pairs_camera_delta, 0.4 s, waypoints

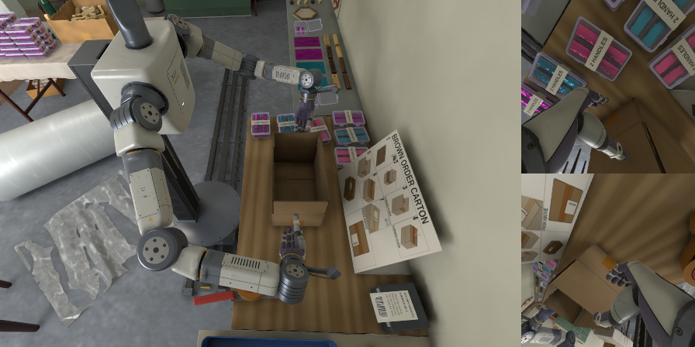R 114 159 790, 3 -81 58, 17 58 80, 70, tips 15 4 124, 21 89 125, 4 89 125, -12 90 122, -27 89 109. L 192 -166 1067, -13 99 -7, -6 -8 -99, 96, tips 15 12 123, 21 -101 126, 4 -106 125, -13 -107 122, -28 -104 102. Base. Camera 1719, -5 -56 -82

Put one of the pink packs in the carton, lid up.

R: position x=+1 y=+0 z=+1 rotation rx=+0.1 ry=-0.1 rz=+0.1 grip=-1 thumb thumb_x=+0 thumb_y=+0 thumb_z=+0 middle middle_x=+0 middle_y=+0 middle_z=+0 ring ring_x=+0 ring_y=+0 ring_z=+0 little little_x=-1 little_y=+3 little_z=-1 | L: position x=+29 y=-8 z=+11 rotation rx=+20.3 ry=+20.9 rz=+1.2 thumb thumb_x=+0 thumb_y=+0 thumb_z=+0 index index_x=+0 index_y=-4 index_z=-2 middle middle_x=+0 middle_y=+0 middle_z=+0 ring ring_x=+0 ring_y=+1 ring_z=-1 little little_x=+0 little_y=+0 little_z=+0 | base forward=+0 left=+0 turn_left=+0.0
